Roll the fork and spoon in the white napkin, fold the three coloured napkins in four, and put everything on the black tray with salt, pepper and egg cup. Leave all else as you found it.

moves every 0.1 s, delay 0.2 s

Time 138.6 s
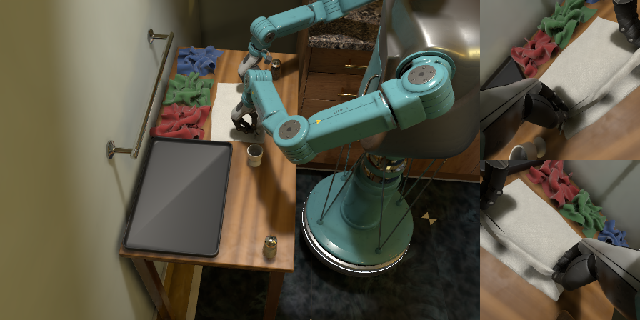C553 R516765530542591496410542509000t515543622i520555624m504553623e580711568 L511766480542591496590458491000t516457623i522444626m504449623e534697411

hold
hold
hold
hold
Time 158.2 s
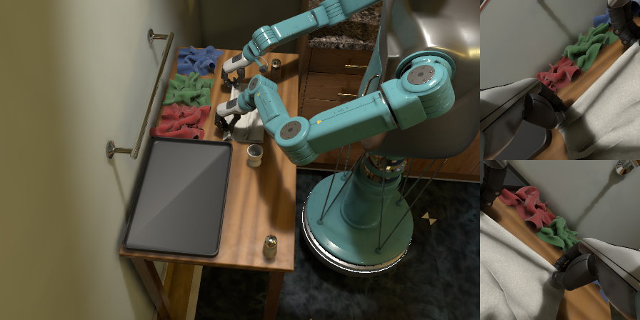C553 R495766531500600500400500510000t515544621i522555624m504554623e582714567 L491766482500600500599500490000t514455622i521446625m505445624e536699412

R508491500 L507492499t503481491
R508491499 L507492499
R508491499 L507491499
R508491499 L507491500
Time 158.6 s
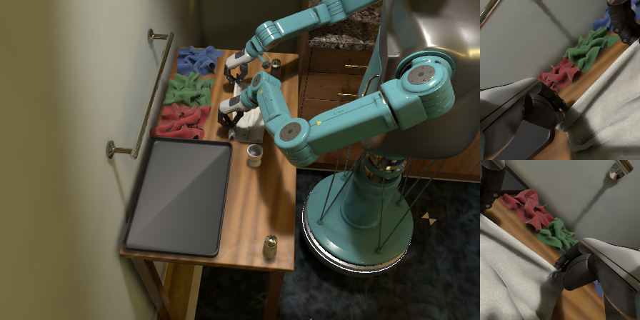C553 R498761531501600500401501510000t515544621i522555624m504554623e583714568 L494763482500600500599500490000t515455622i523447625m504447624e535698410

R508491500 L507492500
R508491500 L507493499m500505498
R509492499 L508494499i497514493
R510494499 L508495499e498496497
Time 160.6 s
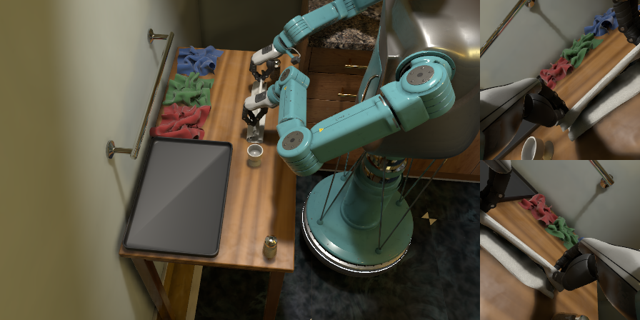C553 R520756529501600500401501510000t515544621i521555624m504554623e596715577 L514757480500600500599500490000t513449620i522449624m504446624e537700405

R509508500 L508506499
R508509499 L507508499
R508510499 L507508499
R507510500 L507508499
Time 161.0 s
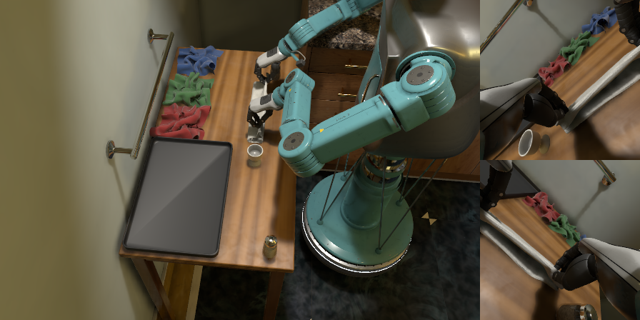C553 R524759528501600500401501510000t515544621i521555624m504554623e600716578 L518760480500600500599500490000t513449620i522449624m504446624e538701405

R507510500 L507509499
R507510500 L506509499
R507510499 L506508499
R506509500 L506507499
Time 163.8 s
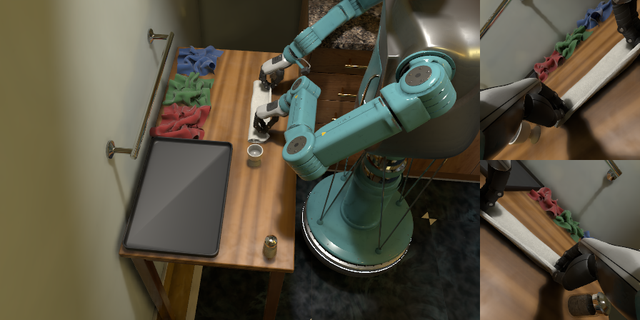C553 R528765528500600501401500510000t515544621i521555624m504554623e603715580 L523766480500600500599500490000t513449620i522449624m504446624e541705405

Re480477513
Re480477511
Re480477509
Re480477508
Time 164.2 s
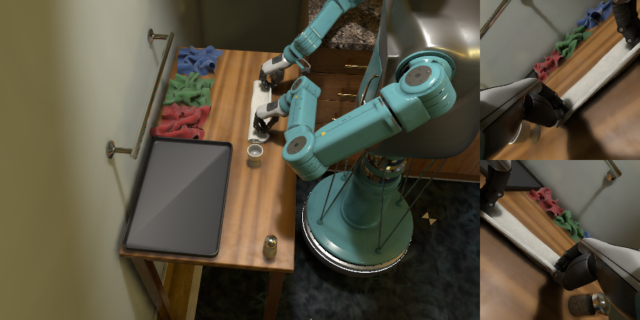C553 R528765528499600501401499510000t515544621i521555624m504554623e597708584 L523766480500600500599500490000t513449620i522449624m504446624e541705405

Re480477506
Re480476504
R500500500e480476502
Re481478501
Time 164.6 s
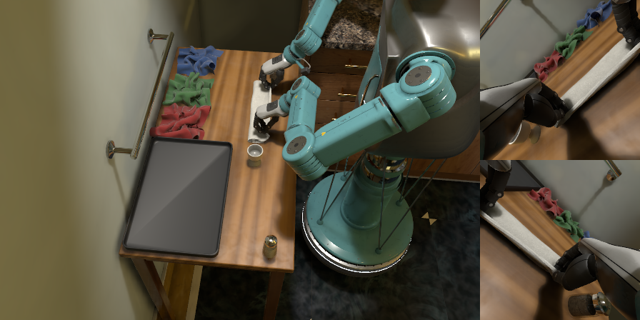C553 R528765528499600501401499510000t515544621i521555624m504554623e588699588 L523766480500600500599499490000t513449620i522449624m504446624e541705405

hold
hold
hold
hold
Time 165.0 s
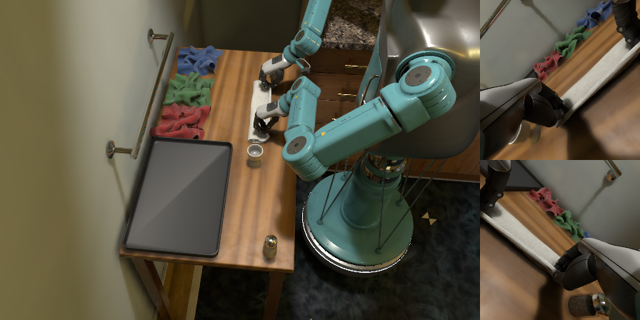C553 R528765528500600501401499510000t515544621i521555624m504554623e581691588 L523766480501600500599499490000t513449620i522449624m504446624e541705405

hold
hold
hold
hold
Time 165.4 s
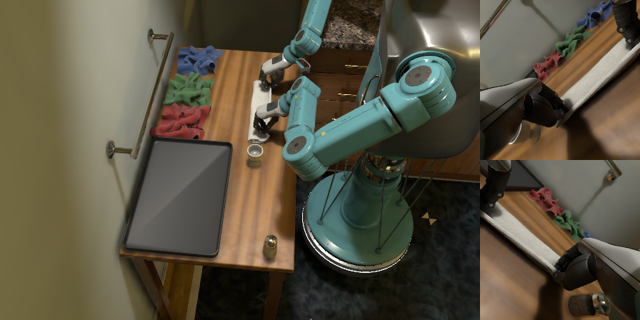C553 R528765528500600501401500510000t515544621i521555624m504554623e581691588 L523766480500600500599499490000t513449620i522449624m504446624e541705405

hold
hold
hold
hold
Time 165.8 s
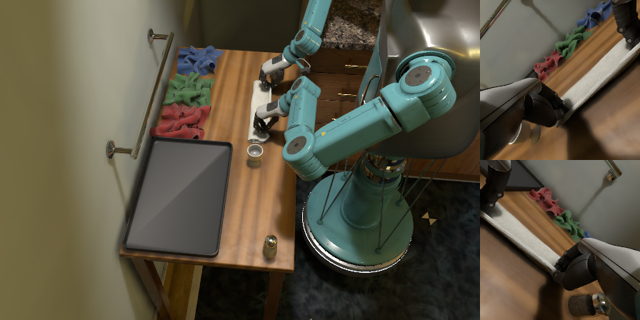C553 R528765528500600501401500510000t515544621i521555624m504554623e581691588 L523766480500600500599499490000t513449620i522449624m504446624e541705405

R501501500 L501501499
R502502500500500499500 L502501500500500499500
R504504500499500498500 L504502500500500498500
R504505499499500497500t503515494i499487495m501497499 L505503500500500497500
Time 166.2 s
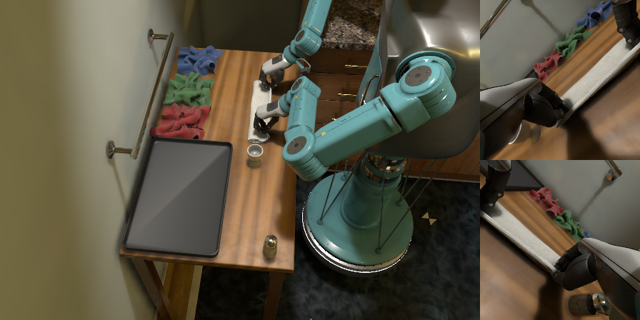C553 R529765528500600501401500510000t515544621i521555624m504554623e581691588 L523767480501600500599499490000t513449620i522449624m504446624e541705405

R505506499499499496500t502511496i499490496m501498499e497497499 L506503500500500497500t504494497i498509496m501505498
R505505499500499496500t502509497i499492497m501499500 L505503500500499496500t503506502i499501499m501500500
R504504500500500495500t501503498i500496498m500501500 L505503500500499495500t502519504i500490501m500491501
R504503500499500495500t501496501i501500500m500503501 L504503500500500495500t502515505i499493502m500496501
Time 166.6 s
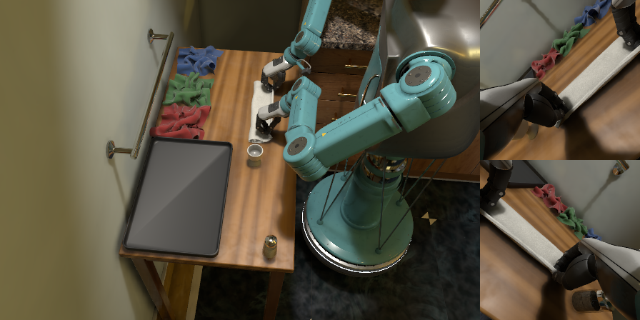C553 R531768528504600500401504509000t515544622i521555624m504554623e581691588 L525768480505600500599495490000t513449620i522449624m504446624e541706405

R504502499499500495500t501485503i500509501m500510502 L504502500499500496500t502518504i500489501m500492500
R504501499499500496500t501483502i500512501m500511501 L504502500499500496500t501512501i499491500m500493500
R503501499500500497500m500509501 L504502500500500496500
R504502500500500497500t500495500i500504500m500504500 L504501499500500497500t500505500
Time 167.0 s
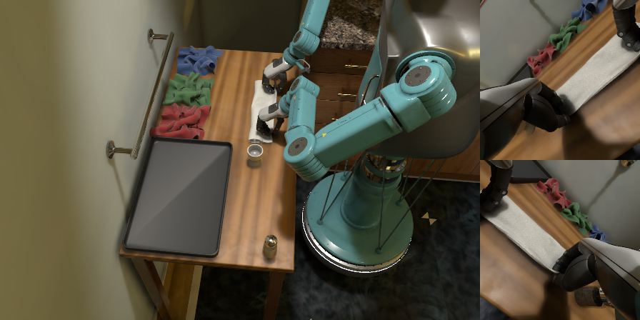C553 R533769528511599499401512510009t515536624i521560625m504560625e580690588 L527769480511599499599489491012t515466624i522440625m504439625e541706405

R504502500500500497500 L504501499500500497500
R504501500500500497500 L504501500500500497500
R505501499500500498500 L505502500
R507501499 L506502500
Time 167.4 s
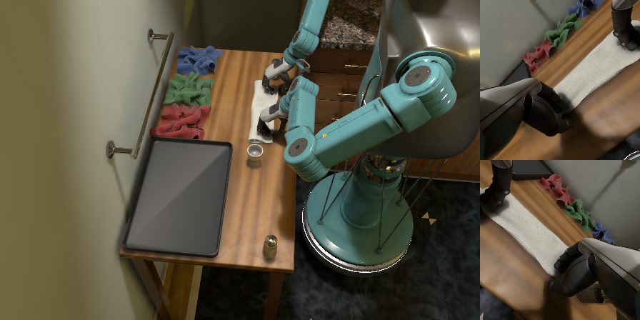C553 R535769527516599499402516510024t515527624i521567625m504566625e580690588 L529769479516599499598484491024t515473624i521434625m504434625e542706405

R508502499 L508501499
R508501499 L508500499
R508501499 L508501499
R508501500 L509501499
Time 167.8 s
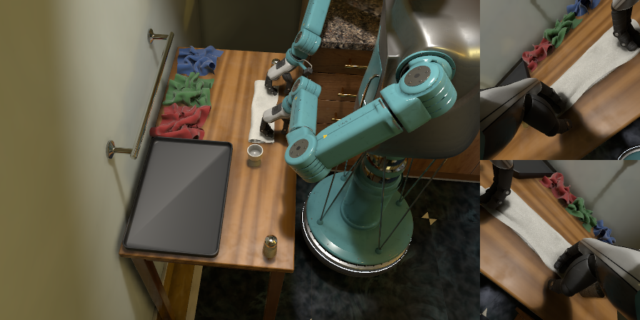C553 R537770527517599499402517509024t516527624i521567625m504566625e581690588 L532770479517599499598483491024t515473624i521434625m504434625e542707405

R508501500500500499500 L510501499
R508500499 L509500499
R508500499 L509500499e499500501
R508500499 L509500499
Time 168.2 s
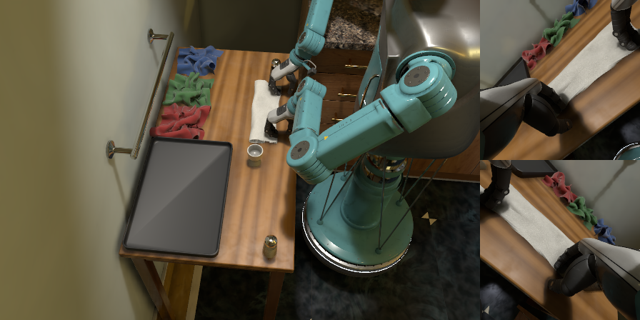C553 R541770527517598499402518510024t516527624i521567625m504566625e582691589 L536770479517599499598483491024t515473624i521434625m504434625e543709404

R508500499 L509499500
R508498499500500501500 L509498500
R507494500500500502500 L507495499500500501500
R505490500500500503500e502495504 L505490499500500503500
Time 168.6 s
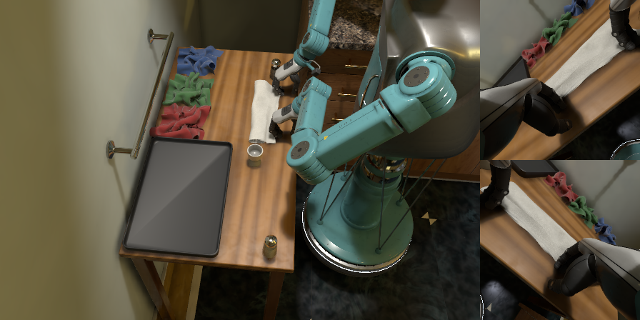C553 R544770526517598499402517510024t515527624i521567625m504566625e583691589 L539770478517599499598483491024t515473624i521434625m504434625e544709404

R503486499500500504500 L504486499500500504500
R502484499501500505500 L503484500500500505500
R502487500501500504500 L502487501500500504500
R501491501500500503500 L501491501500500503500
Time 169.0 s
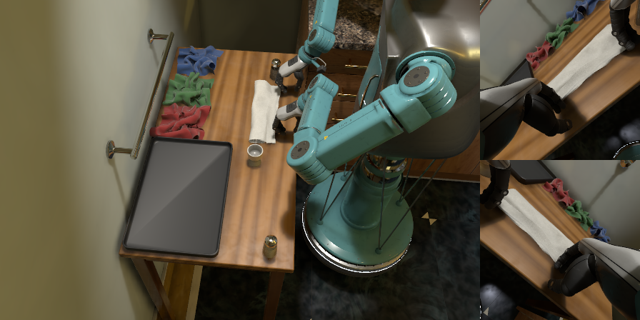C553 R546765526512599499401512510024t515527624i521567625m504566625e585690591 L541765478513599499599487491024t515473624i521434625m504434625e544709404

R500495500
L500499500
hold
hold
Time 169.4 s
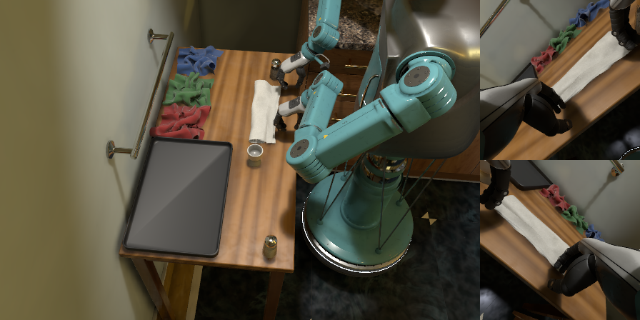C553 R546762526509600499401509510024t515527624i521567625m504566625e586689592 L542762478509600499599491491024t515473624i521434625m504434625e543709405

B501500500
B510501500
B524502500
B535503500
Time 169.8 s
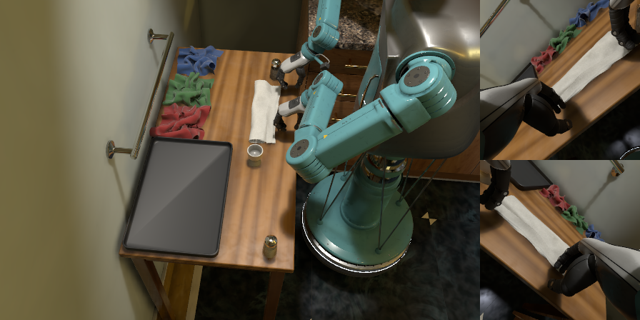C553 R546762526509600499401509509024t515527624i521567625m504566625e586689592 L541762478509600499599491491024t515473624i521434625m504434625e543709405

B536504500
B525503500
hold
R503499500
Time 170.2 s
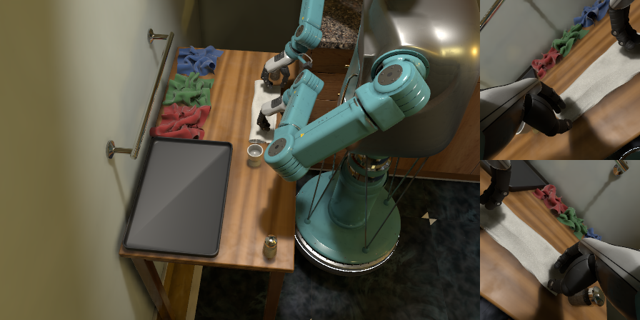C553 R531762527509600499401509509024t515527624i521567625m504566625e573689593 L527762480509600499599491491024t515473624i521434625m504434625e530709406

hold
hold
hold
hold
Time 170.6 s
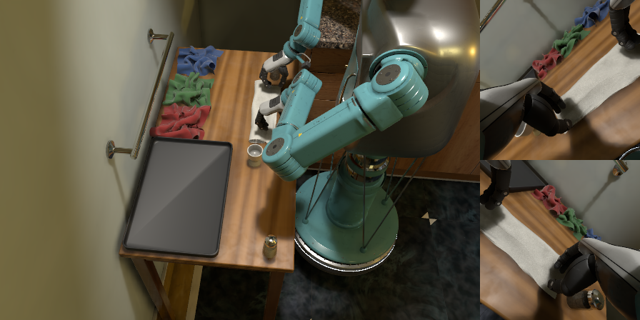C553 R531762527509600499401509509024t515527624i521566625m504566625e571689593 L526762479509600499599491491024t515473624i521434625m504434625e528709406

R499497501 L499499501t500501500i500498500m500498500
R496494502500500501500 L497498502500500501500t500503500i500497500m500497500
R493489504500500502500 L495497504500500502500t500505500i500495500m500495500
R491484506500500503500 L494496506500500503500t500503500i500497500m500497500
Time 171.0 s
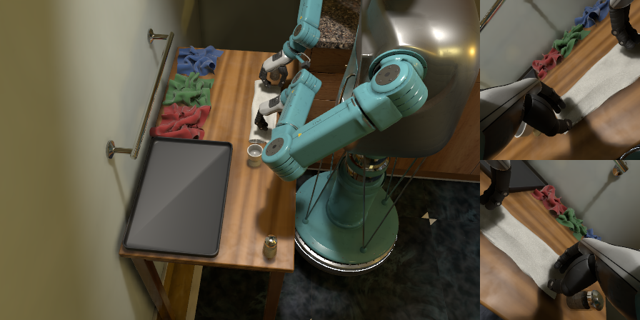C553 R531761528509600499401509509024t516527624i521566625m504566625e571689593 L526762480509600499599491491025t515473624i521433625m504433625e528709407

R489481507501500503500 L492495507500500503500t500507500i500493500m500493500
R488481507501500503500 L492495508500500503500t500502500i500498500m500498500
R488481507500500503500 L492495508501500504500t500507500i500493500m500493500
R488481508500500503500 L492495508501500504500t500502500i500498500m500498500
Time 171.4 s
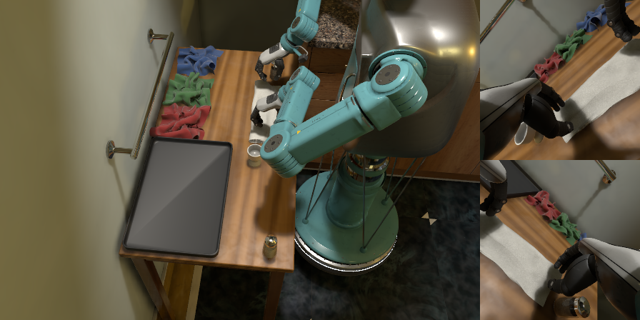C553 R527755530505600500401505509024t516527624i521566625m504566625e571686595 L523760482505600499599495491037t515479624i521427625m504427625e527708409

R488483510500500503500 L493497509t500507500i500493500m500493500
R488487513 L494498510500500502500
R488491516500500501500e506486507 L496499511
R487492519 L498500512
